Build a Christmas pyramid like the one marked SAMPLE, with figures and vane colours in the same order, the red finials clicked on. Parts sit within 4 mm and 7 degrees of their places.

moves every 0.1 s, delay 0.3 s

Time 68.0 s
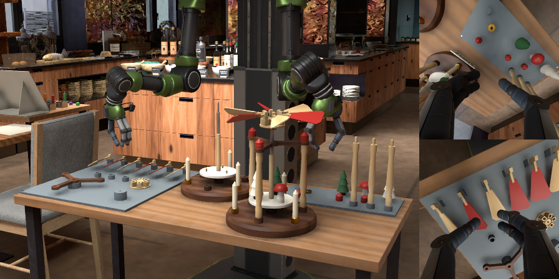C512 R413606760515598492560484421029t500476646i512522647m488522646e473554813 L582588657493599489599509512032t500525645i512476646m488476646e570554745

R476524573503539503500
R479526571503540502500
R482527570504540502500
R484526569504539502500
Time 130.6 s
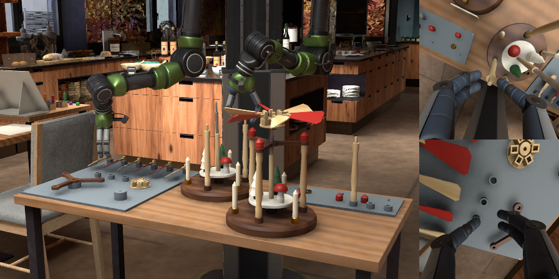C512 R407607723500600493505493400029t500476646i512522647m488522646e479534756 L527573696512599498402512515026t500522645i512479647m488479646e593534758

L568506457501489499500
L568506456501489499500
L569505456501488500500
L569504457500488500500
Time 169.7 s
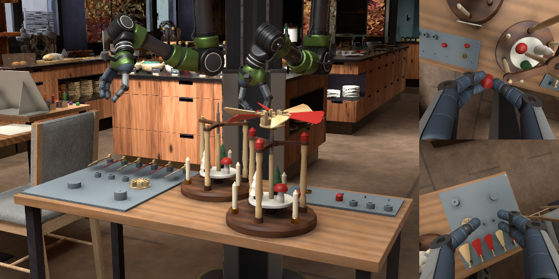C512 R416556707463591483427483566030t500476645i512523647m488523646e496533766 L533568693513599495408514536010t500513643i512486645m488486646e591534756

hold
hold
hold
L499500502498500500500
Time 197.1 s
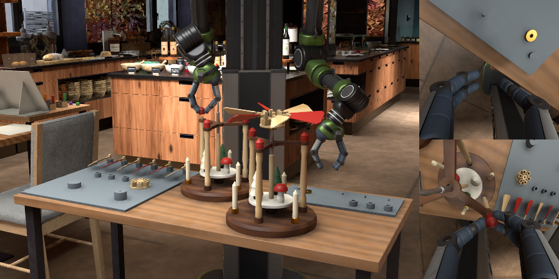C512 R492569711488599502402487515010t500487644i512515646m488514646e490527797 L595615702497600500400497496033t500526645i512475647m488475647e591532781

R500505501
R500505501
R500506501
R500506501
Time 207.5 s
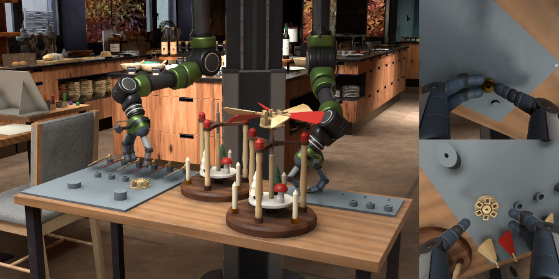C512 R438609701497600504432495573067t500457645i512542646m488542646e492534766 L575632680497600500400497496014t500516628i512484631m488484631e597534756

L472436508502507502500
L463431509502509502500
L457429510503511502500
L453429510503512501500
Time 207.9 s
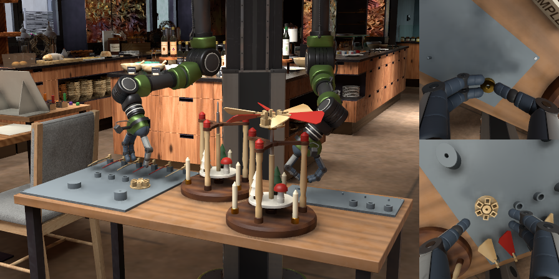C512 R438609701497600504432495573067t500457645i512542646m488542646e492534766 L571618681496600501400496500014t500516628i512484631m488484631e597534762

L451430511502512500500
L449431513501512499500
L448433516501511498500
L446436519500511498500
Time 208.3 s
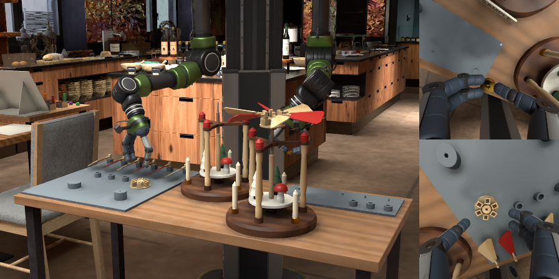C512 R438609701497600504432495573067t500457645i512542646m488542646e492534766 L559598683495600503401495510014t500516628i512485631m488484631e597534764

L443439520500511498500
L437445518499511499500
L431453513498510500500
L430464509498508501500t500498500i500504498
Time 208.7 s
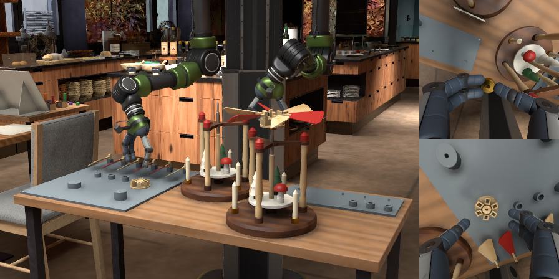C512 R438609701497600504432495573067t500457645i512542646m488542646e492534766 L542575688498600504403497523014t500516628i512485631m488484631e595534759

L433474507499507502500
L446487506499505502500
L461499505499504502500
L478505504
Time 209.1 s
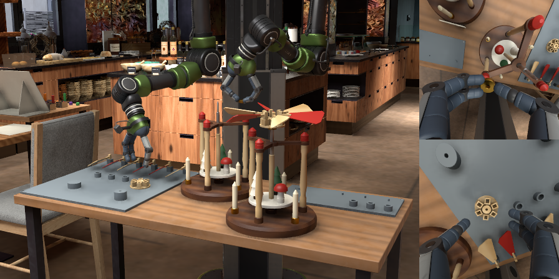C512 R438609701497600504432495573067t500457645i512542646m488542646e492534766 L520559692500600502406499534014t500516628i512485631m488484630e587532750

hold
hold
L500500501
L500500501500500501500
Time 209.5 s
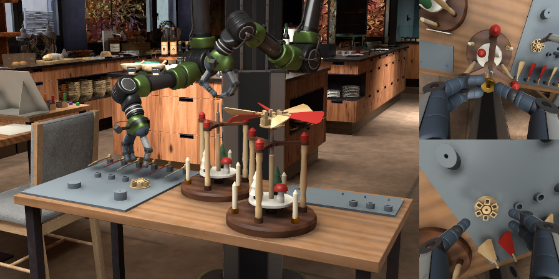C512 R438609701497600504432495573067t500457645i512542646m488542646e492534766 L505557694499600501408499539014t500517629i512485631m488485630e579530745

hold
hold
hold
hold
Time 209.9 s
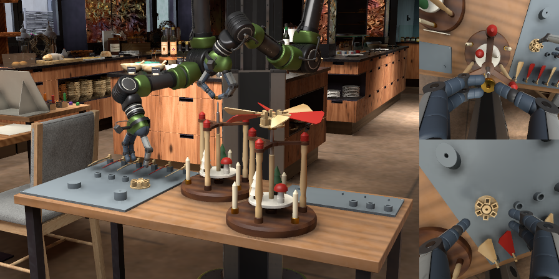C512 R438609701497600504432495573067t500457645i512542646m488542646e492534766 L504558694498600501408498539014t500517629i512485631m488485630e579530745

hold
L502499501
hold
L502499501
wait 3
L501500502498500497500
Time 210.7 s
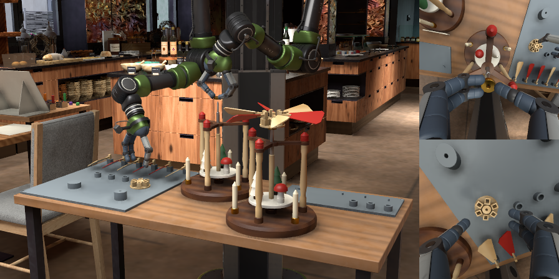C512 R438609701497600504432495573067t500457645i512542646m488542646e492534766 L504558694498600501408497539014t500517629i512485631m488485630e579530745

L501501503497500495500
L501502503497500496500
L501503503
L501504502
L502505501
L502506501
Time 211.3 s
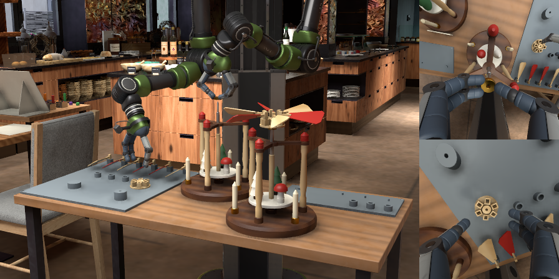C512 R438609701497600504432495573067t500457645i512542646m488542646e492534766 L504559694502600499408502539014t500517629i512485631m488485630e578530745

L501507501
L501507501
L501507501
L501507501t500496498
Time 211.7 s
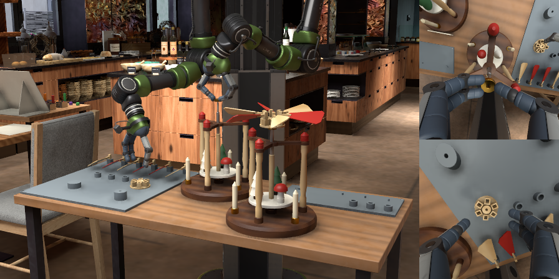C512 R438609701497600504432495573067t500457645i512542646m488542646e492534766 L504561694502600498408503539014t500517629i512485631m488485630e579531746

L501507501
L501507501
L501507501
L501507501
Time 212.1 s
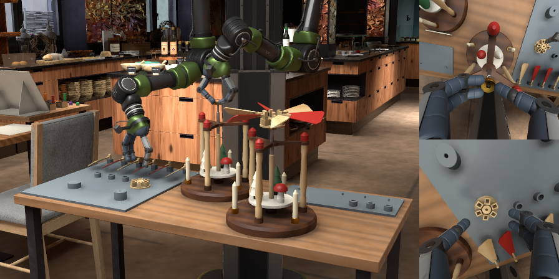C512 R438609701497600504432495573067t500457645i512542646m488542646e492534766 L504563694502600498408503539014t500517629i512485631m488485630e579531746

L502507501
L502507501
L501506501
L501506501
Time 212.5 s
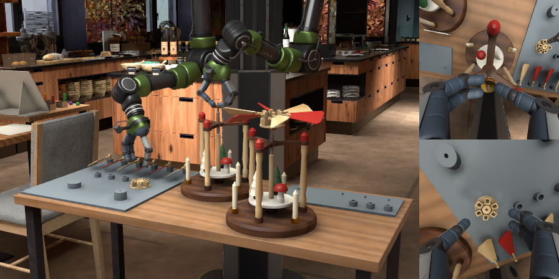C512 R438609701497600504432495573067t500457645i512542646m488542646e492534766 L504565694502600498408502539014t500516629i512485631m488485630e580531746

L501506501
L501505502
hold
L501499501
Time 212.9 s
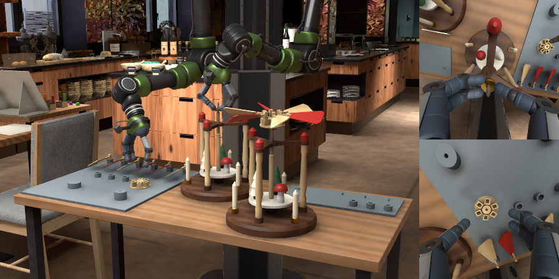C512 R438609701497600504432495573067t500457645i512542646m488542646e492534766 L504568694502600498408502539014t500516629i512485631m488485630e580531747

hold
hold
hold
hold
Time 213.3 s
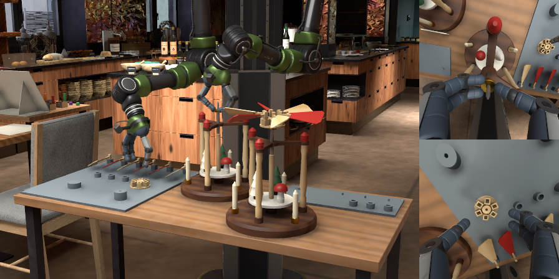C512 R438609701497600504432495573067t500457645i512542646m488542646e492534766 L504569694502600498408502539014t500516629i512485630m488485630e580531747

hold
R501500501 Lt500497499i500503498
R501504501 L501499502t500499499i500501499m500501499
R501510500 Lt500501500i500499500m500499500
R501517500499500500500 L501498501t500502500i500498500m500498500
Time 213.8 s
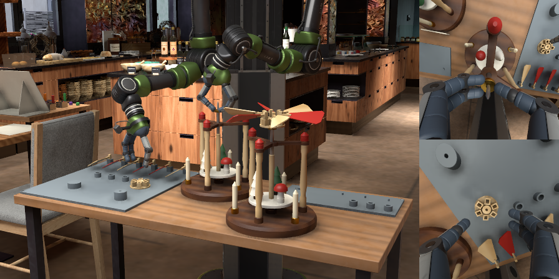C512 R438609701497600504432495573067t500457645i512542646m488542646e492534766 L504569694502600498408502539014t500516629i512485631m488485630e580531747

R501522499 L501497501t500503500i500497500m500497500
R501522500 L501491501t500504500i500496500m500496500
R501518500 L502484501t500507500i500492500m500492500
R501511501 L504472500t500506500
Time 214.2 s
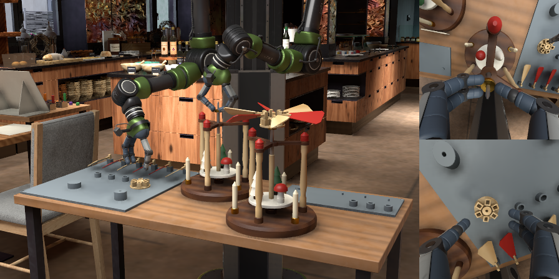C512 R438613701497600504432495573067t500457645i512542646m488542646e491534765 L504568694502600498408502539017t500518629i512484631m488483630e580531747

L510465497t500503500i500496500m500497500
L528467491499498501500t500505500i500495500m500495500
L547474485498497503500i500496500
L563483482497496504500
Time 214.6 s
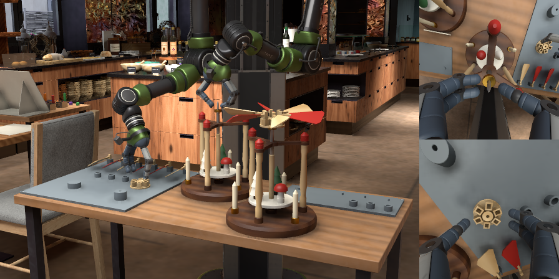C512 R438619701497600504432495573067t500457645i512542646m488542646e490534764 L504564694502600498408502539029t500524629i512477631m488477630e580531746

L571489484496495504500t500502500
L574491488495495504500
L573491493495495504500
R501499501500501500500 L566491498495495504500
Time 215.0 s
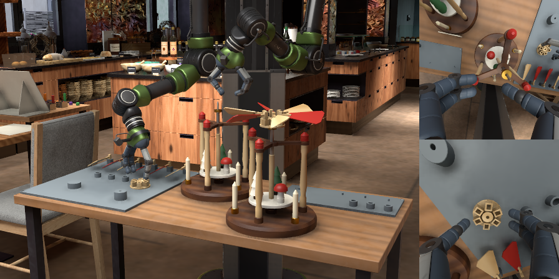C512 R438619701497600503432495573067t500457645i512542646m488542646e490534764 L516554689499600496407500536038t500528629i512473631m488473630e584532747

L557491502495496503500
L543492504496497502500
L531494504497498501500
L518496503
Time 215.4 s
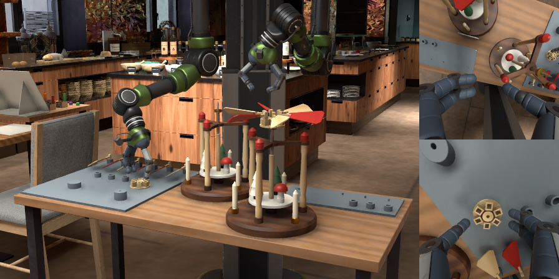C512 R438619701497600503432495573067t500457645i512542646m488542646e490534764 L540551686493599491405497531039t500529629i512472631m488472630e594534756

R500500500 L509498502499499500500
hold
hold
hold
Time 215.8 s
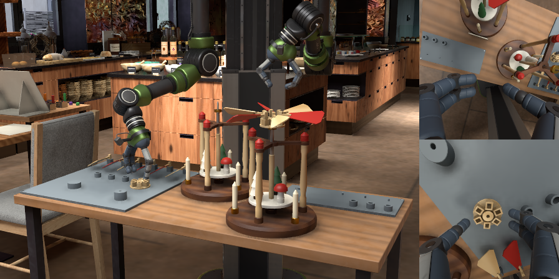C512 R438619701497600503433495574067t500457645i512542646m488542646e490534764 L552549686491599487404495528040t500529629i512472631m488472630e597534762

hold
hold
L500500501
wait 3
R500504501
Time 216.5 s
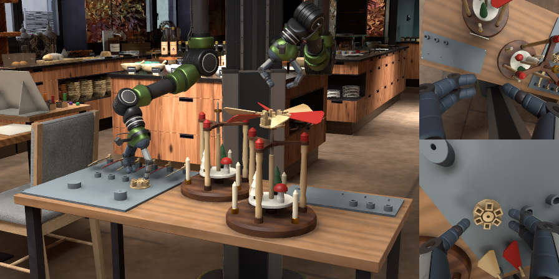C512 R438619700497600504433495574067t500457645i512542646m488542646e490534764 L553549687491599486404496528040t500529629i512472631m488472630e597534763

R500509501
R500514501
R499515500
R500514500
R500512501
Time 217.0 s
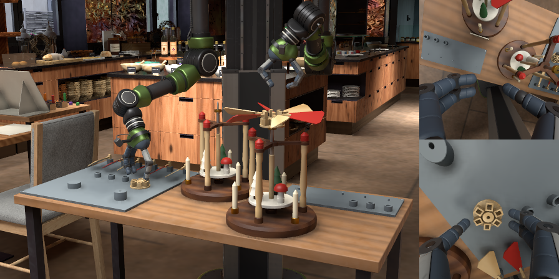C512 R438620701497600504433495574067t500457645i512542646m488542646e490534764 L553549687491599486404496528040t500529629i512472631m488472630e597534763

hold
R500504501
hold
Rt500504500i500496500m500496500
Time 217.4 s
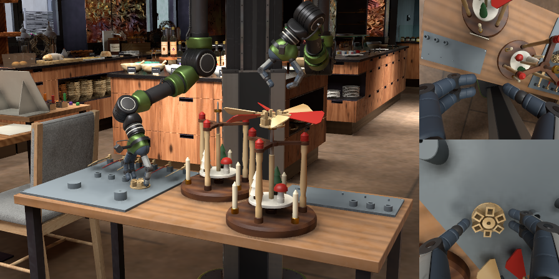C512 R438625700497600504433495574067t500457645i512542646m488542646e488534763 L553549686491599486404496528040t500529629i512472631m488472630e597534763

Rt500512500i500488500m500488500
R501499501t500512500i500488500m500488500
Rt500512500i500488500m500488500
Rt500504500i500497500m500497500
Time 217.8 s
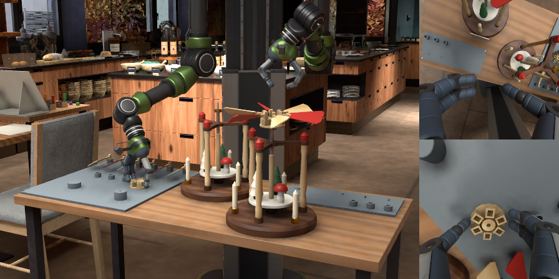C512 R438626700497600503433495574066t500458645i512541647m488541646e488534762 L553549687491599486404496528040t500529629i512472631m488472630e597534763

Rt500505499i500496499m500498500 L500499502
Rt500510497i500490498m500495499
Rt500515496i500487497m500491498
Ri500486497
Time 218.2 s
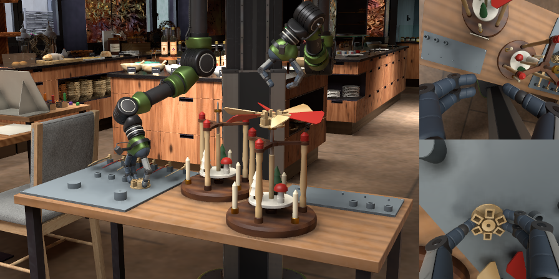C512 R438626700497600503433495574045t500469646i512532647m488529646e488534762 L553549687491599486404496528040t500529629i512472631m488472630e597534763

Rt500516495i500483496m500490497
L501500501
Ri500483496m500491498
hold
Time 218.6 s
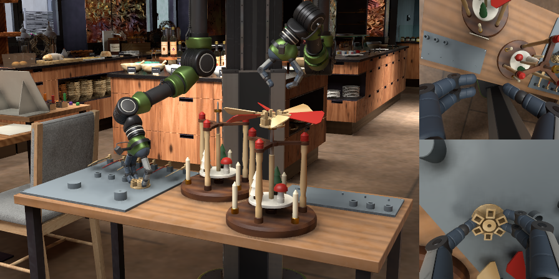C512 R438626700497600503433495574043t500470645i512532647m488527646e488534762 L552549687491599486404496528040t500529629i512472631m488472630e597534763

hold
R500491501
R502482500
R507468498500499500500
R515457496501498499500
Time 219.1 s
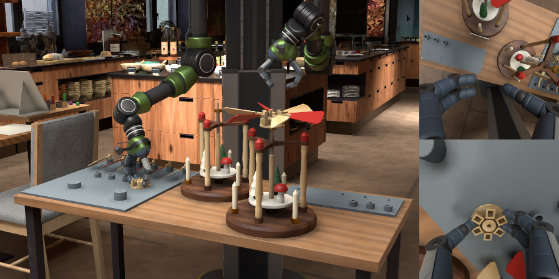C512 R438626700497600504433495574042t500470645i512532647m488526646e488534762 L553549687491599486404496528040t500529629i512472631m488472630e597534763

R524445493503497498500
R533437492504496497500
R537431489505496498500
R540429488505496500500
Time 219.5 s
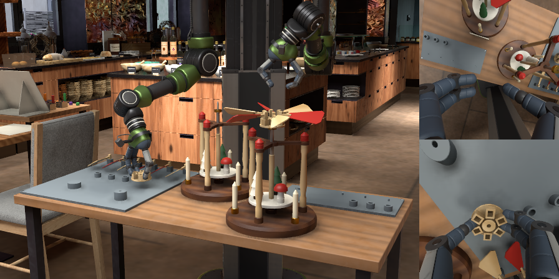C512 R441616699497600504432495573039t500472644i512531646m488525646e492534766 L552549687492599486404496528040t500529629i512472631m488472630e597534763

R540429487504497502500
R542429488504498503500
R544430490502499503500
R548431493501500503500
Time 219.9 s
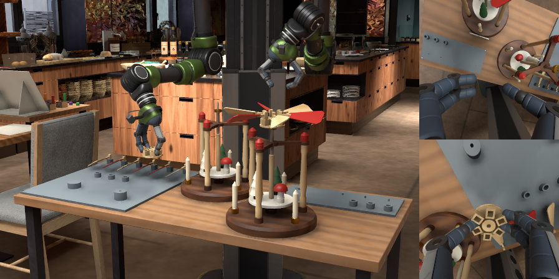C512 R451596696498600509429493570039t500472644i512531646m488525646e494533770 L553549687492599486404496528040t500529629i512472631m488472630e597534763

R553435497499500502500
R558440499498500501500
R563448502497500500500
R567456503495499498500
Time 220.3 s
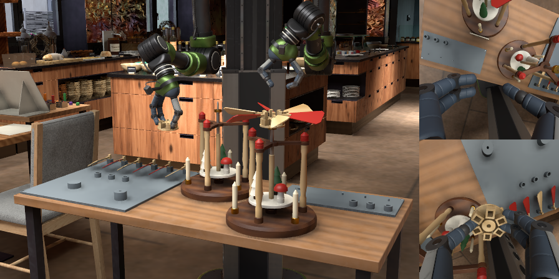C512 R467570692493599511428487568039t500472644i512531646m488525646e492533775 L553549687492599486404496528040t500529629i512472631m488472630e597534763

R565468505494499497500
R559480506494498496500
R545494507496498496500
R531503506497498496500
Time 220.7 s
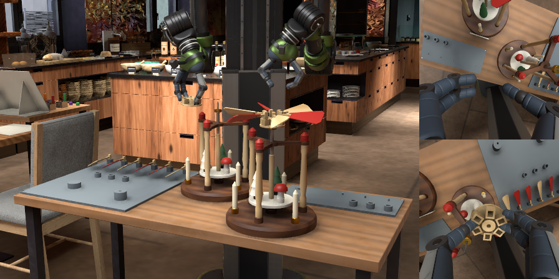C512 R488554692492599507428489568039t500472644i512531646m488525646e488532778 L553549687492599486404496528040t500529629i512472631m488472630e597534763

R517506503
hold
Rt500514497i500483496
hold
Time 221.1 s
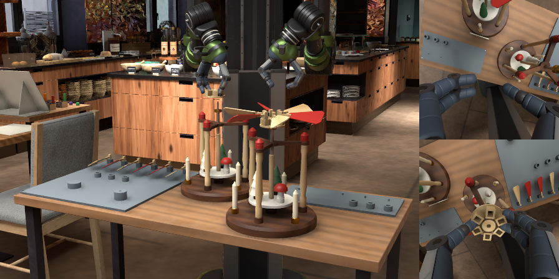C512 R501551693495600503426494567039t500472644i512531646m488525646e485532781 L553549687491599486404496528040t500529629i512472631m488472630e597534763

hold
R500500502
R500502502
R499503502499500499500
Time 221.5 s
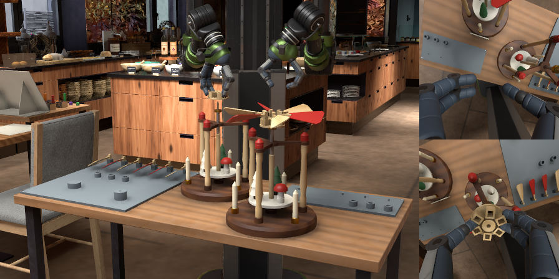C512 R503552693496600502426496567040t500472645i512531646m488525646e484532782 L553549687491599486404496528040t500529629i512472631m488472630e597534763

R499504501
R500504501
R500505501
R500506501
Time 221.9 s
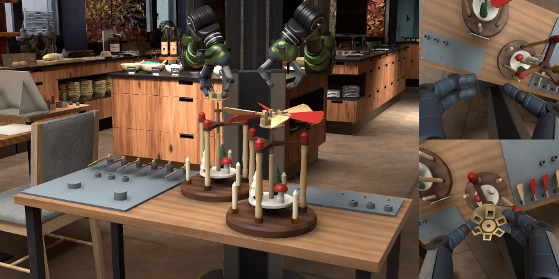C512 R503553693497600502426497567040t500472645i512531646m488525646e484532782 L553549687491599486404496528040t500529629i512472631m488472630e597534763

R500507501
R500507501
R500507502
R500507502
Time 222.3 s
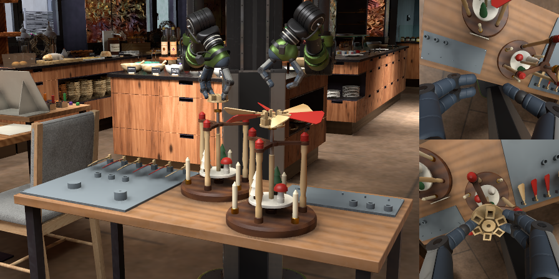C512 R503555693497600501426497567040t500472645i512531646m488525646e484531784 L553549687491599486404496528040t500529629i512472631m488472630e597534763

R500507502
R501507501
R501507501
R500507501
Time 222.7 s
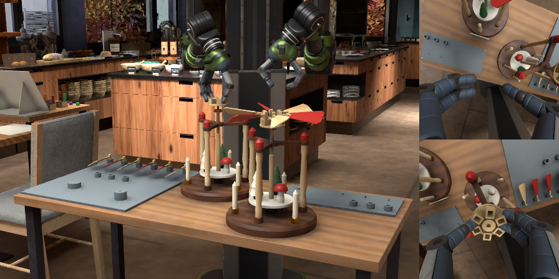C512 R503557693497600502426497567040t500472645i512531646m488525646e484531785 L553549687491599486404496528040t500529629i512472631m488472630e597534763

R500507501
R500507501
R500506501
R500504501
